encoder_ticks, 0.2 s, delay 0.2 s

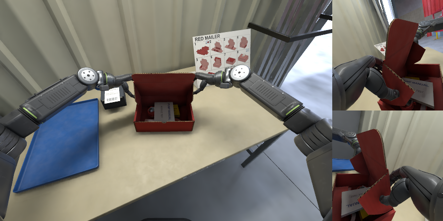R joints 66 42 -64 76 120 -45 -28, 620 -104 951, -4 59 -81, 68 61 41, 33, tips 11 17 104, 18 64 106, 4 61 105, -10 57 102, -23 59 92. L joints 66 46 -67 81 120 -40 -25, 612 119 951, -1 -59 -81, -72 57 -41, 57, tips 13 -4 104, 18 -73 105, 3 -73 105, -11 -73 102, -23 -75 92. Torso joints 667. Base. Head 0 47. Camera 135 0 1336, 68 0 -73, 0 -100 0
2799,2522,1317,2916,3419,1540,1724,33,11,17,104,18,64,106,4,61,105,-10,57,102,-23,59,92,2800,2574,1291,2975,3415,1591,1762,57,13,-4,104,18,-73,105,3,-73,105,-11,-73,102,-23,-75,92,667,0,0,2048,2049,2584

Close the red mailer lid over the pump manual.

2774,2540,1316,2961,3404,1575,1715,35,11,16,104,18,65,106,4,62,105,-10,58,102,-23,59,92,2772,2591,1298,3005,3411,1612,1735,52,14,-9,104,18,-73,105,3,-74,105,-11,-73,102,-23,-75,92,667,0,0,2048,2048,2584
